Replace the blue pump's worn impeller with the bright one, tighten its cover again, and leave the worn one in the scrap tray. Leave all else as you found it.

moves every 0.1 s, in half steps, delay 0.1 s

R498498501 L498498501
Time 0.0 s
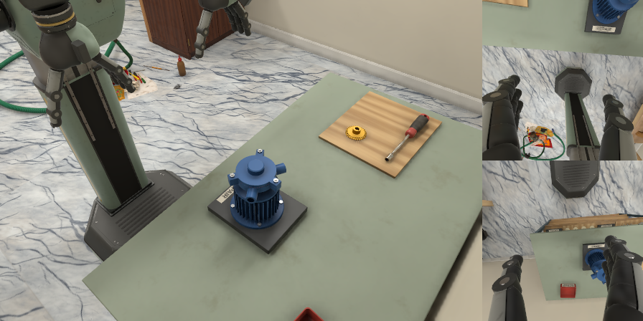C547 R423600386499600501566500575126t500425645i523574647m500574647r477574647e349516377 L481608455500600501434500425126t500576645i523426647m500426647r477426647e485522529

Ri500503499r500503499
Ri500511495r500511495
Ri500517491r500517491
Ri500521487r500521487
Ri500517489r500517489
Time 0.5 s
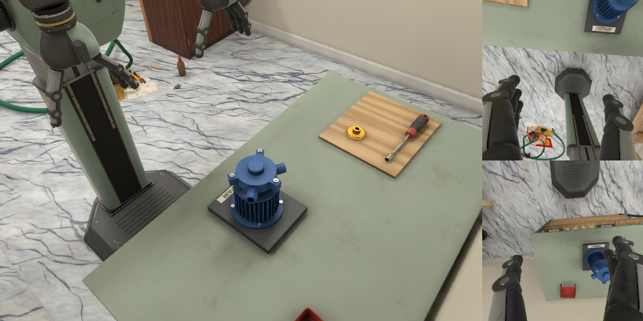C547 R423600386499600501566500575126t500425645i523592637m500574647r477592637e349516377 L481608455500600501434500425126t500576645i523426647m500426647r477426647e485522529

Ri500511492r500511492
Ri500508494r500508494
hold
hold
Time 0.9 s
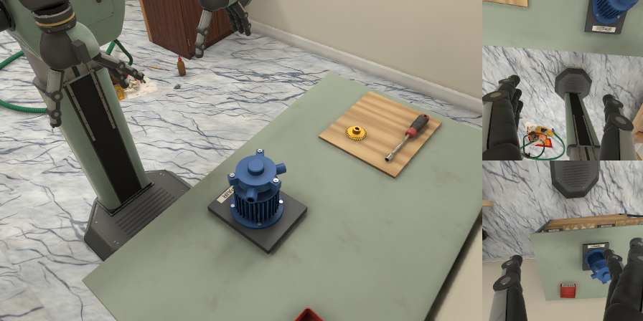C547 R423600386499600501566500575126t500424645i523603629m500574647r477603629e349516377 L481608455500600501434500425126t500576645i523426647m500426647r477426647e485522529

Li500498499r500498499
Li500490495r500490495
Li500486493r500486493
Li500480489r500480489
Li500485491r500485491
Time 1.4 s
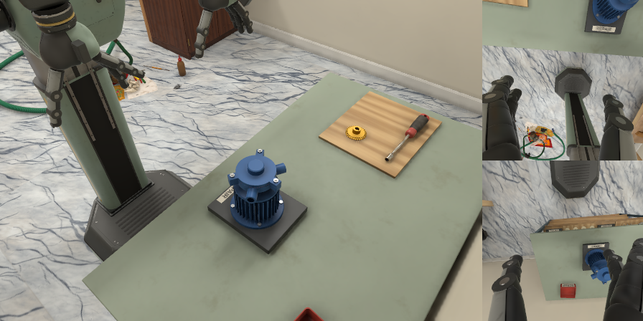C547 R423600386499600501566500575126t500424645i523603629m500574647r477603629e349516377 L481608455500600501434500425126t500576645i523412640m500426647r477412640e485522529

Li500487491r500487491
Li500491493r500491493
hold
Li500497497r500497497
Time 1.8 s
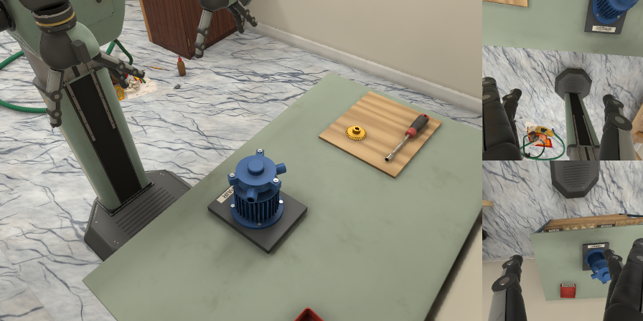C547 R423600386499600501566500575126t500424645i523603629m500574647r477603629e349516377 L481608455500600501434500425126t500576645i523398630m500426647r477398630e485522529

R493508493500512500500t500504500m500496500 L504502509500488500500t500496500m500504500
R487520480500530500500t500505500m500495500 L512506523500470500500t500493500m500507500
R479534464499552498500 L524510537500448500500t500490500m500510500
R473546451499572498500t500504500m500496500 L533512548500430500500t500489500m500510500
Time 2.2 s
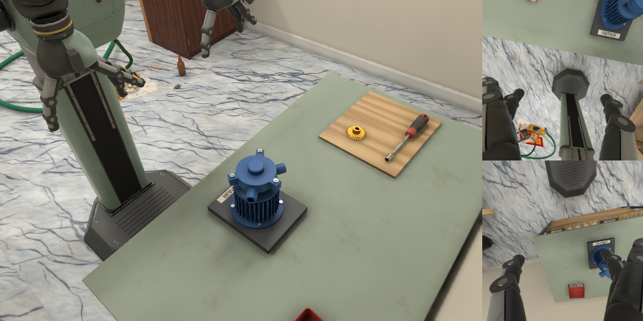C547 R421604381500600501581500559122t500429645i523603629m500569647r477603629e347519373 L484609459499600501452500412118t500569645i523401632m500433647r477401632e487524533

R470552446500578500500t500504500m500496500e480538465 L540514558500418500500t500491500m500511500e512528552
R471550447500574500500m500496500e482532471 L543516563499410498500t500492500m500511500e503520556
R476538459497560499500t500503500m500496500 L543518567499406498500t500494500m500511500e497514554
R480528473497544499500t500503500m500496500 L543518567500406500500t500494500m500511500e500522552
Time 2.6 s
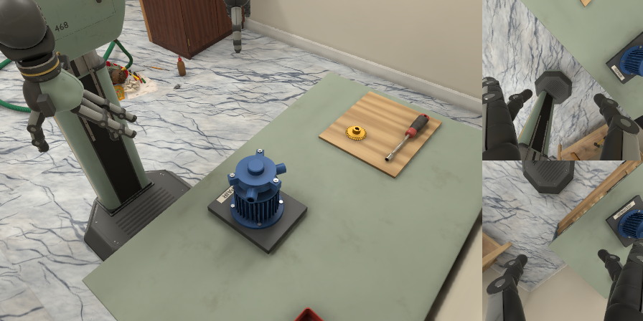C547 R415614370500600501600500509113t500433645i523603629m500564647r477603629e342527367 L494613472500600500516500401095t500559646i523401632m500447647r477401632e488529546

R489514486499526498500m500496500 L542516561500414500500t500494499m500511500
R494506494t500503499m500496499 L538514554502422499500t500493499m500511500
R499500498t500503499m500496499 L529510541502440499500t500492499m500511500
Rt500503500m500496500 L520506530502458499500t500491500m500512500
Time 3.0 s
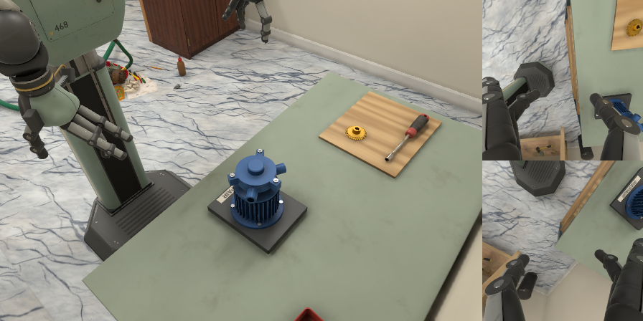C547 R414617368500600500600500497104t500437645i523603629m500558647r477603629e341529365 L502616483500600500567500426075t500552645i523401632m500459647r477401632e489536555

Rt500503500m500495500 L509504518500476500500t500491500m500505500
Rt500504500m500494500 L502500506500490500500t500491500m500505500
Rt500504500 Lt500491500
Rt500504500m500495500 Lt500491500
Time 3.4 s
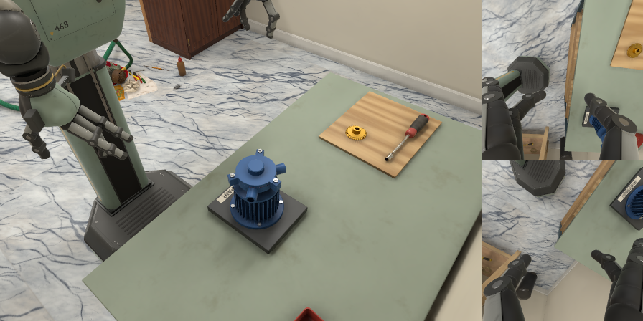C547 R414617368500600500600500498093t500441645i523603629m500552646r477603629e341529365 L504617486500600500575500434057t500541645i523401632m500467647r477401632e489538557

Rt500504500m500494500 Lt500500499
Rt500504500 Lt500497499i500497497m500508498r500497497
Rt500504500m500495500 Lt500498500i500496497m500501500r500496497
R495498503t500504500m500495500 L497498502t500495500m500499500
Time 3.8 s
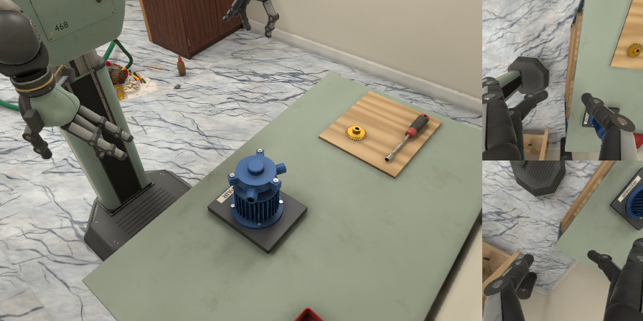C547 R414617368500600500600500498084t500445645i523603629m500546646r477603629e341529365 L504617486500600500575500434050t500538645i523400632m500471646r477400632e489537557

Rt500505500m500495500 L494496502
Rt500505500m500495500 L496496500i500499499m500504499r500499499
R498498501t500505500m500495500 Lt500493499i500503503m500512497r500503503
Rt500505500m500495500 Lt500500501i500500499m500499500r500500499
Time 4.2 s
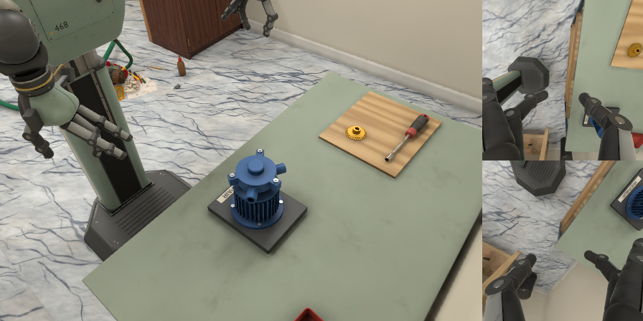C547 R414616368500600500600500498075t500449645i523603629m500541646r477603629e341529365 L504616486500600500575500434044t500534645i523398630m500473646r477398630e489537557

Rt500505500m500495500 Lt500499500i500499499r500499499
R498496501t500504500m500495500
Rt500504500m500495500e503506505 L497496502e495500496
Rt500504500m500495500e503512508 Le491504497
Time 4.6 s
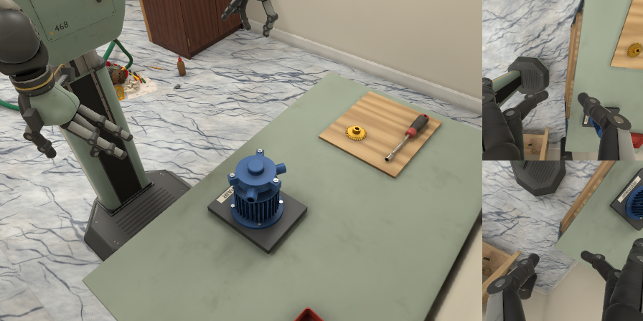C547 R414616368500600500600500498064t500453645i523603629m500536646r477603629e341529366 L504616486500600500575500434047t500533645i523397629m500469646r477397629e489537557

Rt500504500m500495500e501518509 Le487506494
Rt500505500m500495500e502518511 L498498501e484506494
Rt500505500m500495500e502520511 Le484506494
R498498501t500505500m500495500e502518511 Le486506493
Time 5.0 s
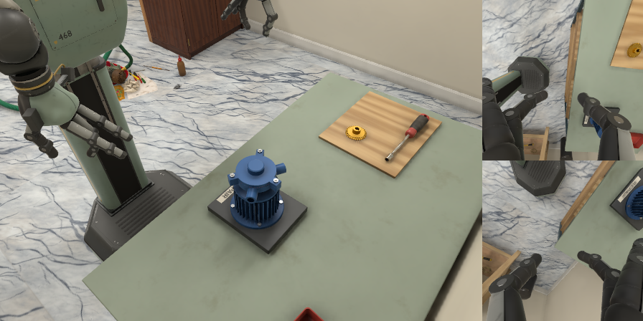C547 R414616368500600500600500498054t500458645i523603629m500530646r477603629e340533368 L503616486500600500575500434047t500533645i523397629m500468646r477397629e485539557

Rt500505500m500495500e503514508 L498498501e488506493
R497500502t500505500m500495500 Le494504494
Rt500505500m500495500
Rt500505500m500495500
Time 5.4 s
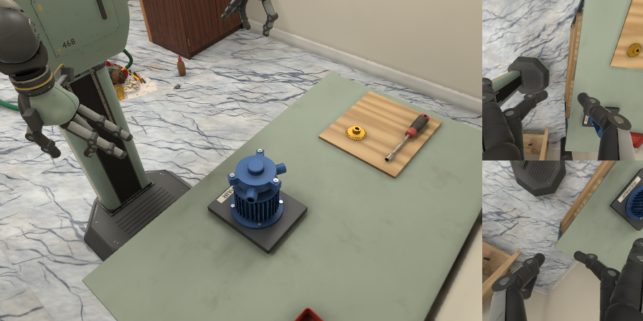C547 R414616368500600500600500498043t500463645i523603629m500524646r477603629e340535369 L504616486500600500575500434047t500533645i523397629m500468646r477397629e483540557

Rt500505500m500495500
Rt500505500m500495500
Rt500505500m500495500
Rt500505500m500495500
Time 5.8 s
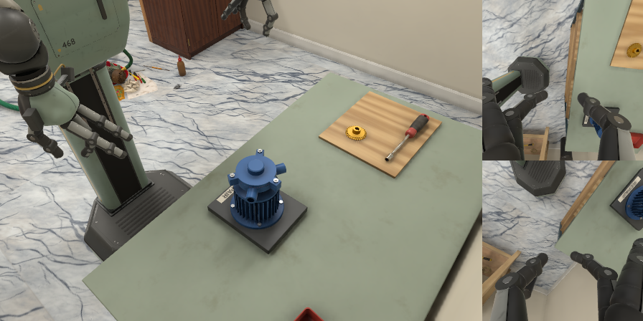C547 R414616368500600500600500498033t500468645i523603629m500519646r477603629e340535369 L504616486500600500575500434047t500533645i523397629m500468646r477397629e483540557

Rt500505500m500495500 B506501500
Rt500506500m500495500 B517502500
Rt500506500m500495500 B530503500
Rt500506500m500495500 B539504500
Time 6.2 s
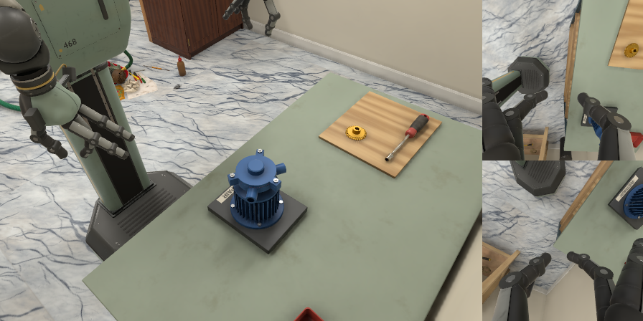C547 R418616365501600500600499498021t500474645i523603629m500513647r477603629e346535365 L508616483500600500575500434047t500533645i523397629m500468646r477397629e489540552

Rt500506500m500495500 B547505501
Rt500506500m500495500 B550506501
Rt500506500m500495500 B552506500
Rt500506500m500495500 B549505500
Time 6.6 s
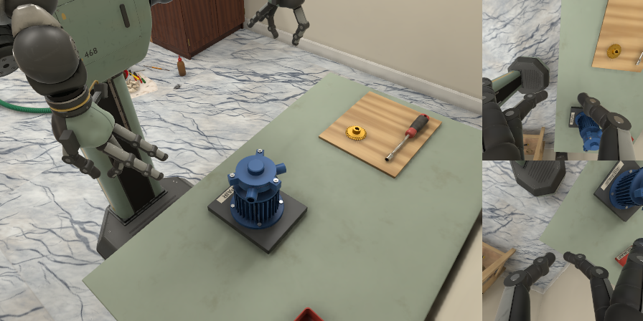C547 R439616351500600500600500498008t500481645i523603629m500507647r477603629e363535353 L529616468500600500575500434047t500533645i523397629m500468646r477397629e506540541

Rt500506500 B544505501
Rt500506500 B536504501
Rt500506500 B525503500
Rt500506500 B513501500
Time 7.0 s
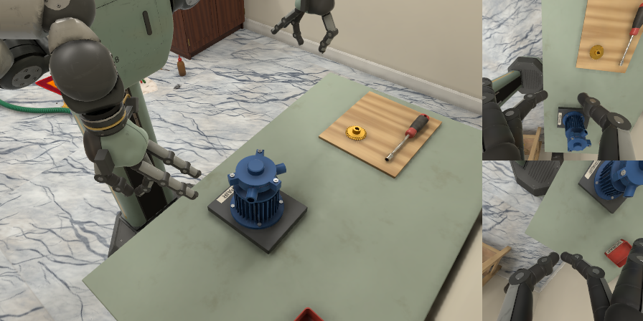C547 R451617342500600500600500498000t500488645i523603629m500504647r477603629e376535344 L541617460499600500575501434047t500533645i523397629m500468646r477397629e519540532

Rt500506500
Rt500506500
Rt500504498i500499501m500495497r500499501
Rt500504498i500497503m500493497r500497503
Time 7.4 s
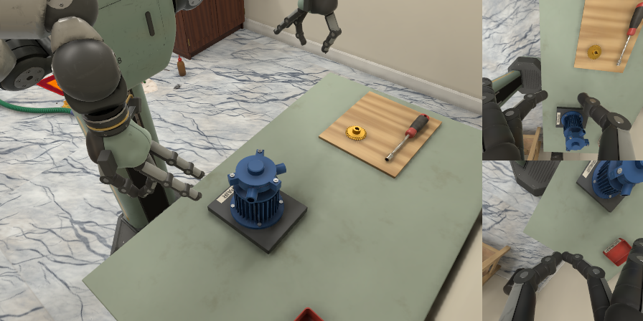C547 R450616343501600500600499498000t500491646i523603629m500506647r477603629e376535343 L539616461500600500575500434047t500533645i523397629m500468646r477397629e520540532

Rt500503498i500496504m500494497r500496504
Ri500495504m500494497r500495504
Ri500496503m500494498r500496503
hold
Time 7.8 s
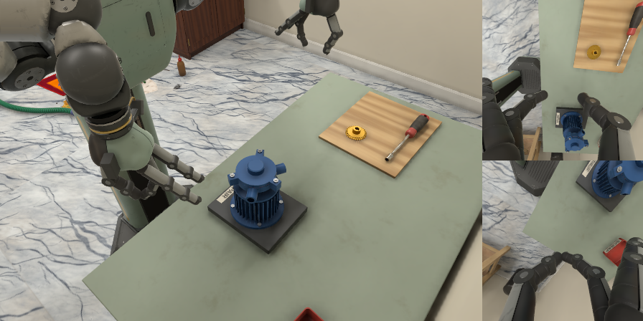C547 R451616343500600500600500498000t500491645i523594636m500505647r477594636e377535343 L540616460500600500575500434047t500533645i523397629m500468646r477397629e520540531

Ri500501499m500495498r500501499
hold
R508504509500504500500t500503498i500503498r500503498
R524512523500508500500
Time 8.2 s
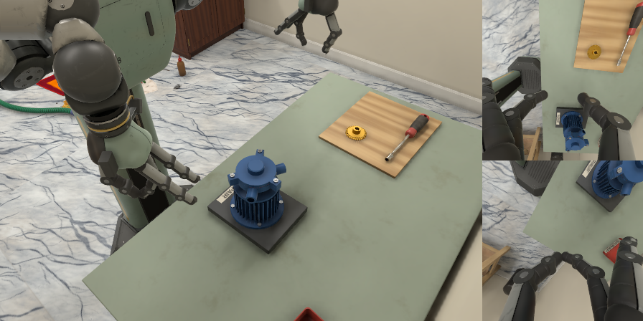C547 R451617343500600500600500497000t500491645i523593637m500505647r477593637e378535343 L540616460500600500575500434047t500533645i523397629m500468646r477397629e520540531

R542522540500514500500
R559530555500520500500
R568534565500522500500t500503499e582504509
R574536571502524499500m500496498e590506514
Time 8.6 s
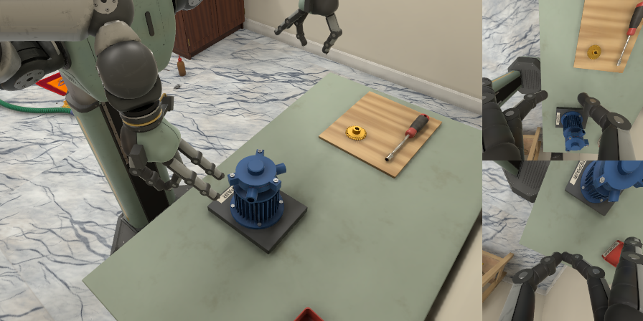C547 R463623354499600500599500484000t500490645i523596635m500504647r477596635e391536344 L540616460500600500575500434047t500533645i523397629m500468646r477397629e520540531

R577536572502526499500e592512517
R576538570501526497500t500503498e594518520
R568536565501524497500e586520523
R560530556501522497500e575520523
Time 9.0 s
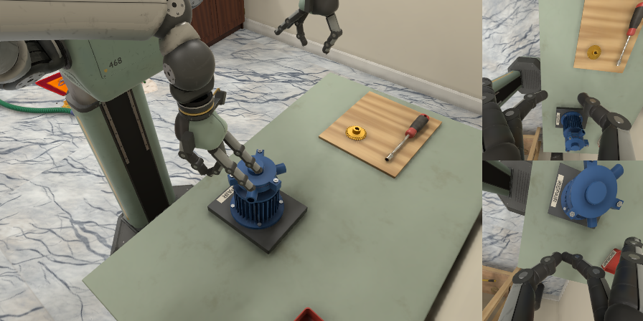C547 R480631369500600500594500465000t500490645i523596635m500505646r477596635e411539349 L540616460500600500575500434047t500533645i523397629m500468646r477397629e520540531

R545522545502516499500t500502499e559518521
R532516532502512499500
R516508518
R504502507499502498500
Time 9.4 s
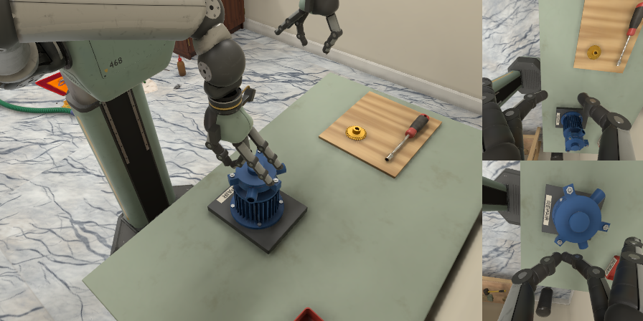C547 R489635376500600500590501456000t500490644i523596635m500504646r477596635e421541352 L540616460500600500575500434047t500533645i523397629m500468646r477397629e520540531

hold
Rm500497498
hold
hold
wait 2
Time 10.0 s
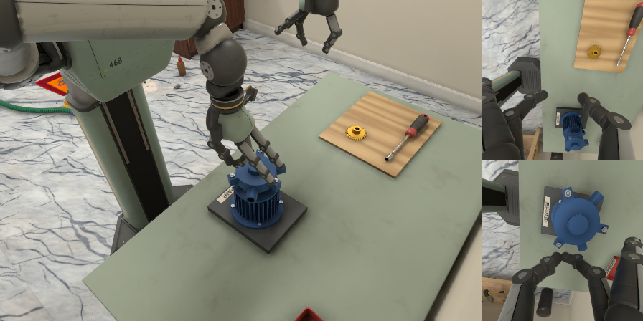C547 R489635376500600500590500456000t500490644i523596635m500505646r477596635e421541352 L540616460500600500575500434047t500533645i523397629m500468646r477397629e520540531

hold
hold
R496498498
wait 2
R496502500
R494514502
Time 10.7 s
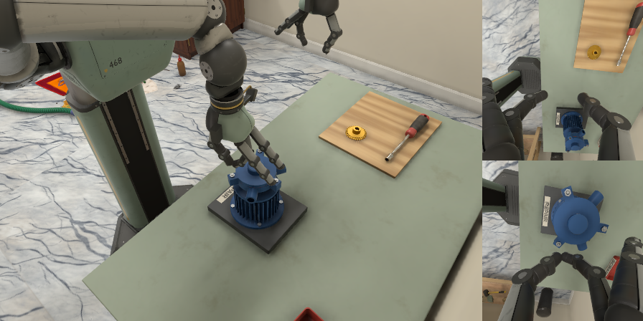C547 R489635376500600500590500456000t500490644i523596635m500505646r477596635e421542352 L540616460500600500575500434047t500533645i523397629m500468646r477397629e520540531

R494530502
R494538502t500502499
R494536502
R492534503
